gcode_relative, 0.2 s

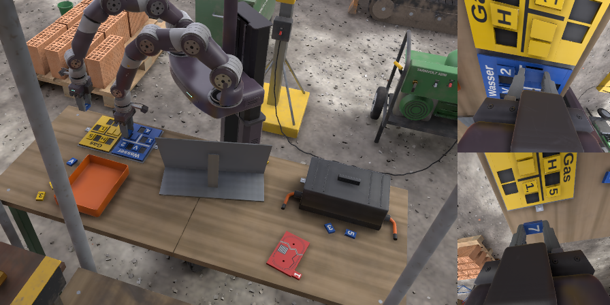R 498 -229 124, -1 0 -100, 74 67 -1, 37. L 373 -87 38, -1 0 -100, -74 -68 1, 37. Base. Camera 741 1306 1270, -39 -61 -69, -87 50 5

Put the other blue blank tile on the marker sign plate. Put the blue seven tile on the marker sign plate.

T1 G91 G1 X0.0 Y0.0 Z0.0 A0.0 B0.0 C0.0 S25.7
T2 G91 G1 X-0.6 Y0.7 Z-7.4 A0.0 B0.0 C0.0 S25.7
